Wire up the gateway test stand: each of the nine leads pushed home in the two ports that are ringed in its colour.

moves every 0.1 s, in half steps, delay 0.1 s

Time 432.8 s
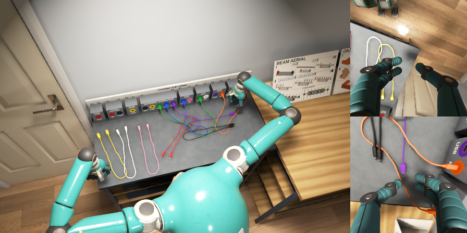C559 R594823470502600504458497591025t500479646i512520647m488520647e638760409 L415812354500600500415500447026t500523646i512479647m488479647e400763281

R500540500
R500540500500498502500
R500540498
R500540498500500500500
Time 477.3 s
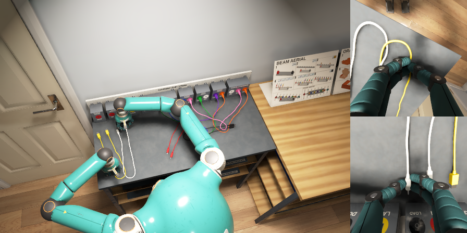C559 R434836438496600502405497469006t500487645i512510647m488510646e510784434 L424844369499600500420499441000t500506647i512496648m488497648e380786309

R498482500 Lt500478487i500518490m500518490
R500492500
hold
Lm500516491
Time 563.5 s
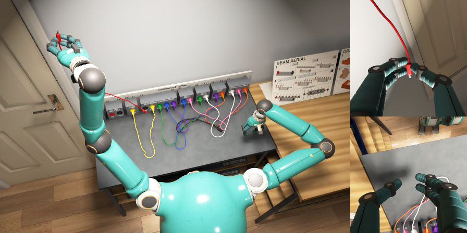C559 R607812416499600501401499489027t500478645i512522647m488522647e664759368 L410653411440514579424460448004t500512645i512490647m488490646e434719354

hold
hold
hold
hold
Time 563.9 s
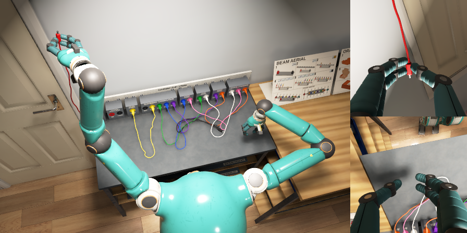C559 R607812416499600501401499489027t500478645i512522647m488522647e664759368 L410653411440514579424460448004t500512645i512490647m488490646e434719354

hold
hold
hold
hold
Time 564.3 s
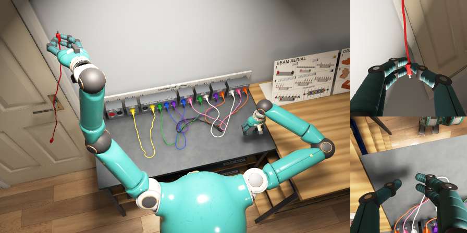C559 R607812416499600501401499489027t500478645i512522647m488522647e664759368 L410653410440514579424460448004t500512645i512490647m488490646e434719354

hold
hold
hold
hold
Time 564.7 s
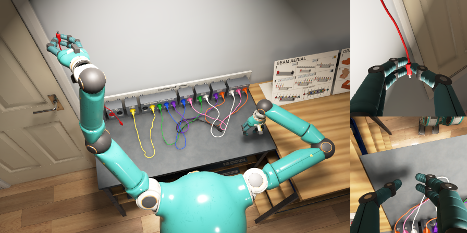C559 R607812416499600501401499489027t500478645i512522647m488522647e664759368 L410653411440514579424460448004t500512645i512490647m488490646e434719354

hold
hold
hold
hold
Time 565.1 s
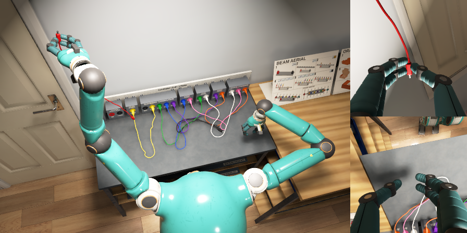C559 R607812416499600501401499489027t500478645i512522647m488522647e664759368 L410653411440514579424460448004t500512645i512490647m488490646e434719354

hold
hold
hold
hold
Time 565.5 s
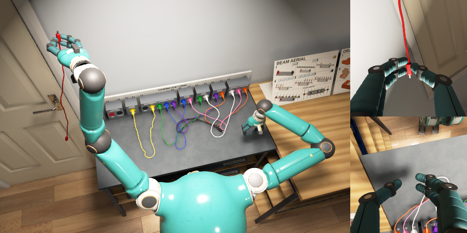C559 R607812416499600501401499489027t500478645i512522647m488522647e664759368 L410653411440514579424460448004t500512645i512490647m488490646e434719354

hold
hold
hold
hold
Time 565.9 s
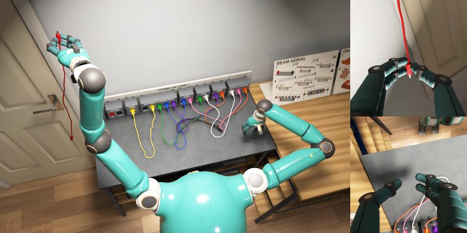C559 R607812416499600501401499489027t500478645i512522647m488522647e664759368 L410653411440514579424460448004t500512645i512490647m488490646e434719354

hold
hold
hold
hold
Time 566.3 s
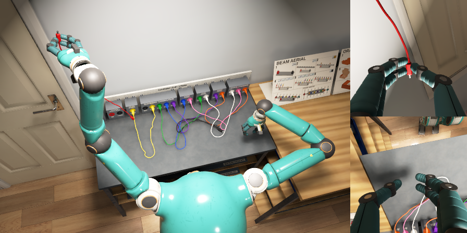C559 R607812416499600501401499489027t500478645i512522647m488522647e664759368 L410653411440514579424460448004t500512645i512490647m488490646e434719354

hold
hold
hold
hold
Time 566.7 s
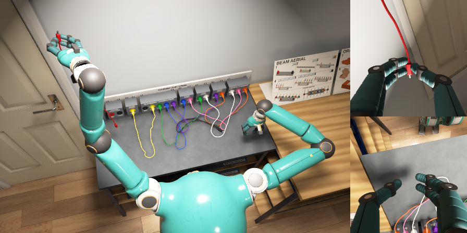C559 R607812416499600501401499489027t500478645i512522647m488522647e664759368 L410653411440514579424460448004t500512645i512490647m488490646e434719354

hold
hold
hold
hold
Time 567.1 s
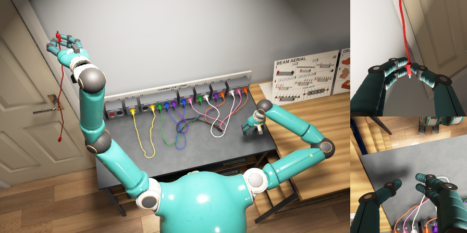C559 R607812416499600501401499489027t500478645i512522647m488522647e664759368 L410653411440514579424460448004t500512645i512490647m488490646e434719354

hold
hold
hold
hold
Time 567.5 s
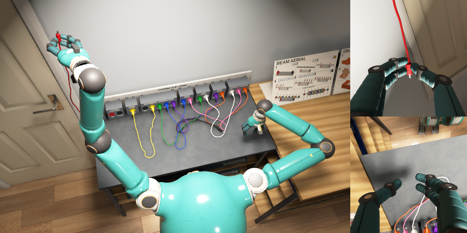C559 R607812416499600501401499489027t500478645i512522647m488522647e664759368 L410653411440514579424460448004t500512645i512490647m488490646e434719354

hold
hold
hold
hold
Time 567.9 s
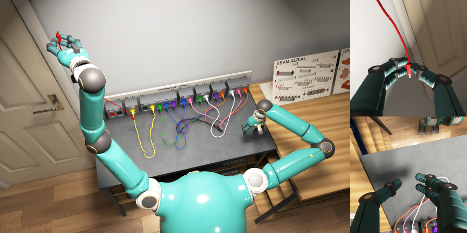C559 R607812416499600501401499489027t500478645i512522647m488522647e664759368 L410653411440514579424460448004t500512645i512490647m488490646e434719354

hold
hold
hold
hold
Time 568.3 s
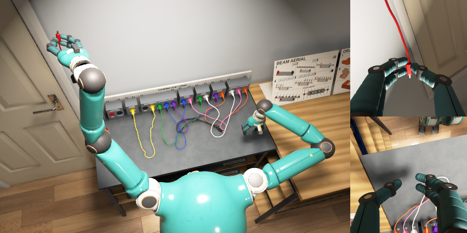C559 R607812416499600501401499489027t500478645i512522647m488522647e664759368 L410653411440514579424460448004t500512645i512490647m488490646e434719354

hold
hold
hold
hold
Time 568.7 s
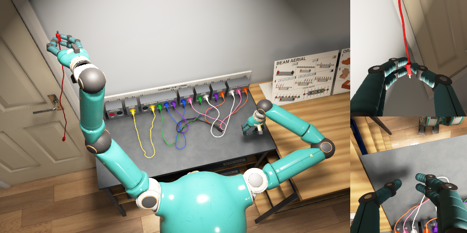C559 R607812416499600501401499489027t500478645i512522647m488522647e664759368 L410653411440514579424460448004t500512645i512490647m488490646e434719354

hold
hold
hold
hold
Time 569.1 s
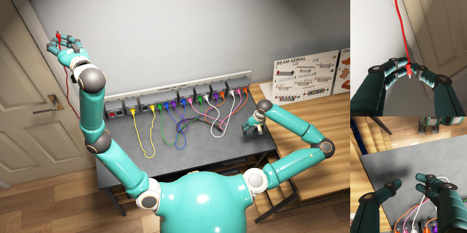C559 R607812416499600501401499489027t500478645i512522647m488522647e664759368 L410653411440514579424460448004t500512645i512490647m488490646e434719354

hold
hold
hold
hold
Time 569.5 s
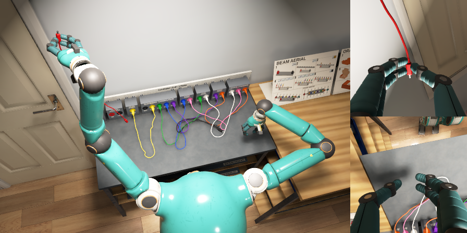C559 R607812416499600501401499489027t500478645i512522647m488522647e664759368 L410653411440514579424460448004t500512645i512490647m488490646e434719354

hold
hold
hold
hold
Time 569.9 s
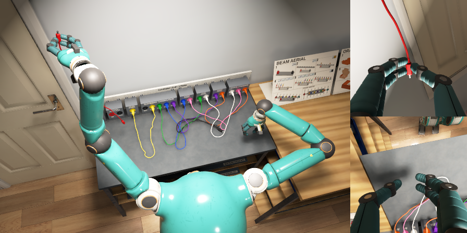C559 R607812416499600501401499489027t500478645i512522647m488522647e664759368 L410653411440514579424460448004t500512645i512490647m488490646e434719354

hold
hold
hold
hold
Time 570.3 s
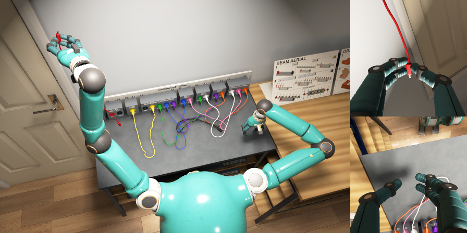C559 R607812416499600501401499489027t500478645i512522647m488522647e664759368 L410653411440514579424460448004t500512645i512490647m488490646e434719354

hold
hold
hold
hold
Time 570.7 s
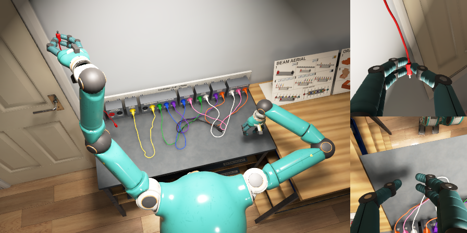C559 R607812416499600501401499489027t500478645i512522647m488522647e664759368 L410653411440514579424460448004t500512645i512490647m488490646e434719354

hold
hold
hold
hold
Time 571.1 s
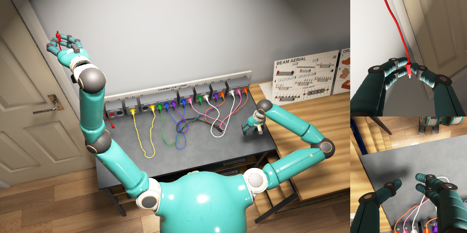C559 R607812416499600501401499489027t500478645i512522647m488522647e664759368 L410653411440514579424460448004t500512645i512490647m488490646e434719354

hold
hold
hold
hold
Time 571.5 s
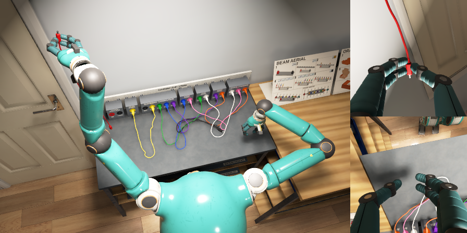C559 R607812416499600501401499489027t500478645i512522647m488522647e664759368 L410653411440514579424460448004t500512645i512490647m488490646e434719354

hold
hold
hold
hold
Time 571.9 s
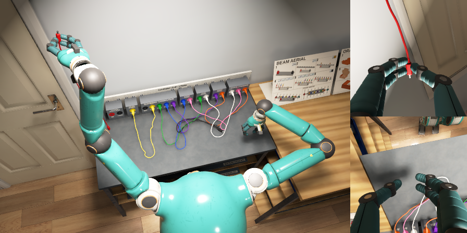C559 R607812416499600501401499489027t500478645i512522647m488522647e664759368 L410653411440514579424460448004t500512645i512490647m488490646e434719354

hold
hold
hold
hold
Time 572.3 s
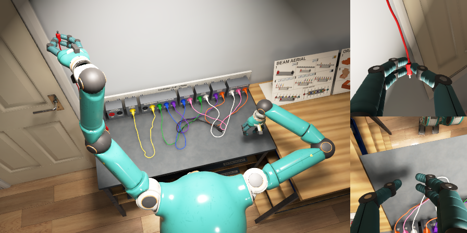C559 R607812416499600501401499489027t500478645i512522647m488522647e664759368 L410653411440514579424460448004t500512645i512490647m488490646e434719354

hold
hold
hold
hold
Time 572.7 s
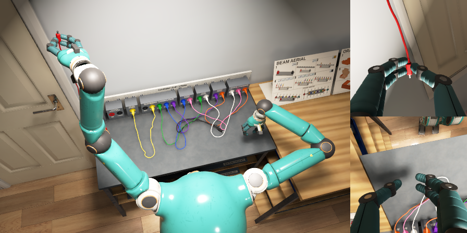C559 R607812416499600501401499489027t500478645i512522647m488522647e664759368 L410653411440514579424460448004t500512645i512490647m488490646e434719354

hold
hold
hold
hold
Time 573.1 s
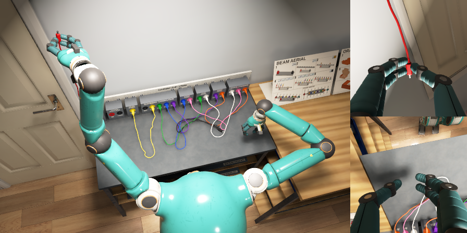C559 R607812416499600501401499489027t500478645i512522647m488522647e664759368 L410653411440514579424460448004t500512645i512490647m488490646e434719354

hold
hold
hold
hold
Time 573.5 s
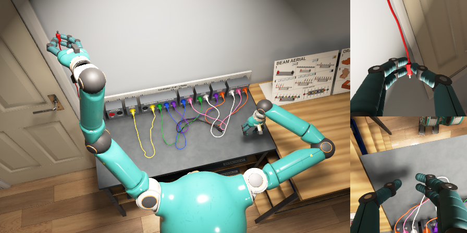C559 R607812416499600501401499489027t500478645i512522647m488522647e664759368 L410653411440514579424460448004t500512645i512490647m488490646e434719354

hold
hold
hold
hold
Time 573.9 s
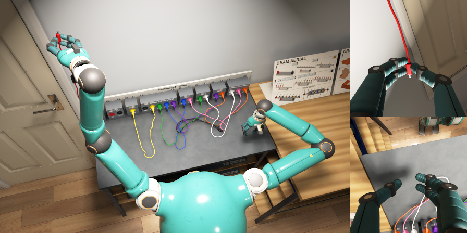C559 R607812416499600501401499489027t500478645i512522647m488522647e664759368 L410653411440514579424460448004t500512645i512490647m488490646e434719354

hold
hold
hold
hold
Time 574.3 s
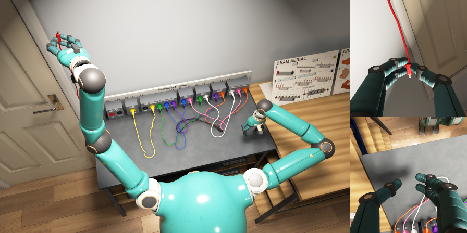C559 R607812416499600501401499489027t500478645i512522647m488522647e664759368 L410653411440514579424460448004t500512645i512490647m488490646e434719354

hold
hold
hold
hold
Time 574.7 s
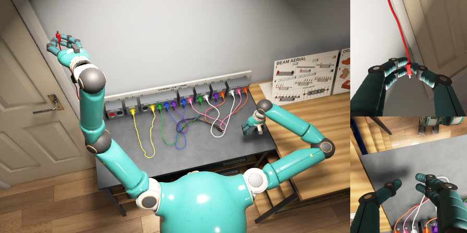C559 R607812416499600501401499489027t500478645i512522647m488522647e664759368 L410653411440514579424460448004t500512645i512490647m488490646e434719354

hold
hold
hold
hold
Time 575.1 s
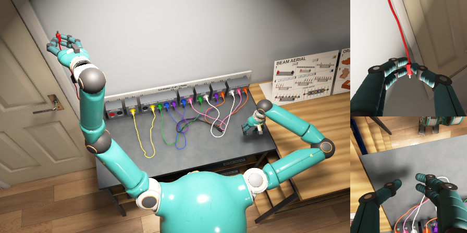C559 R607812416499600501401499489027t500478645i512522647m488522647e664759368 L410653411440514579424460448004t500512645i512490647m488490646e434719354

hold
hold
hold
hold
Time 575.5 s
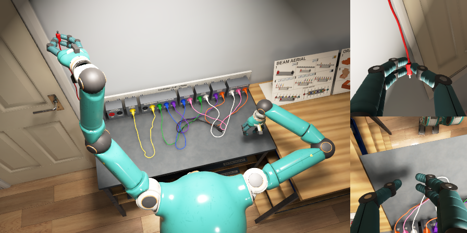C559 R607812416499600501401499489027t500478645i512522647m488522647e664759368 L410653411440514579424460448004t500512645i512490647m488490646e434719354

hold
hold
hold
Le511502518
Le518504529
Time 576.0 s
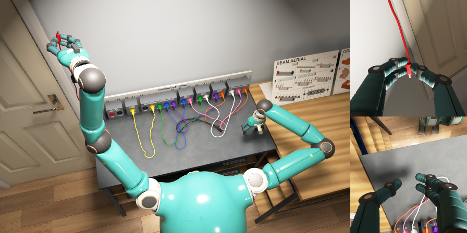C559 R607812416499600501401499489027t500478645i512522647m488522647e664759368 L410653410440514578424460448004t500512645i512490647m488490646e434719354

L502500502e519504531
Le520502527
Le520502527
Le522502526
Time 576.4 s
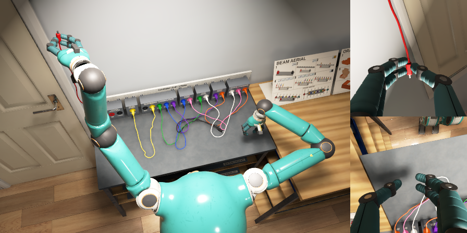C559 R607812416499600501401499489027t500478645i512522647m488522647e664759368 L410653411440514579424460449004t500512645i512490647m488490646e438719360

Le525502524
L500500500e527500522
Le529500521
Le529498521
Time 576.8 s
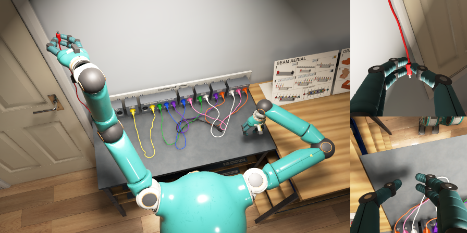C559 R607812416499600501401499489027t500478645i512522647m488522647e664760368 L410653411440514579424460449004t500512645i512490647m488490646e444720365

Le531498519
Le532496517
L500500500e534498515
Le535496511
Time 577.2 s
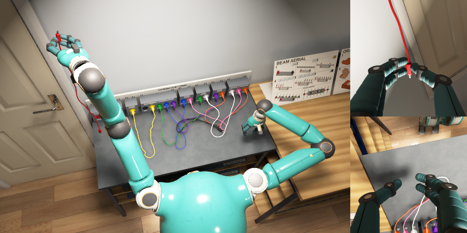C559 R607812416499600501401499489027t500478645i512522647m488522647e664759368 L410653411440514579424460449004t500512645i512490647m488490646e450719370

Le535496509
Le538494506
L500500500e538492504
L500500500500498500500e538492502
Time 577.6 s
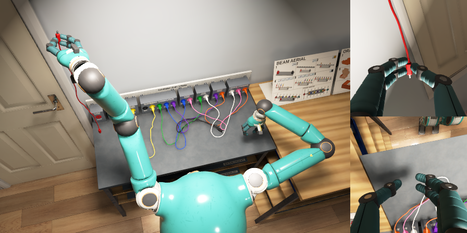C559 R607812416499600500401499489027t500478645i512522647m488522647e664759368 L410654411440514579424460449004t500512645i512490647m488490646e458718372

Le536490500
L500500498e537490498
Le537488494
L502502500e533494497
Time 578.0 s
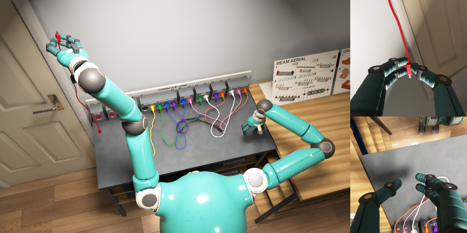C559 R607812416499600501401499489027t500478645i512522647m488522647e664760368 L410654410440514579424460449004t500512645i512490647m488490646e466716372

L505510505502500498500e521502509
L511520510501502494500
L518532517497506491500
L525544522496508487500t500482491i500515493m500515493
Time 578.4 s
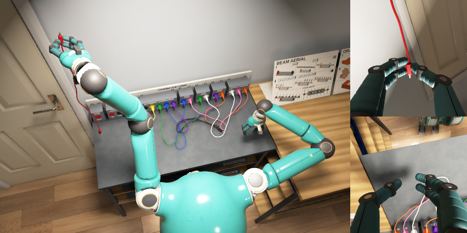C559 R607812416499600501401499489027t500478645i512522647m488522647e664760368 L411657412441515580422462450004t500512645i512490647m488490646e471717373

L534556526493510483500t500486494i500512495m500512495
L540568528487510478500e531518521
L544580529483510477500t500484492i500514494m500513494e537522524
L547590523479510477500t500482491i500515493m500515493
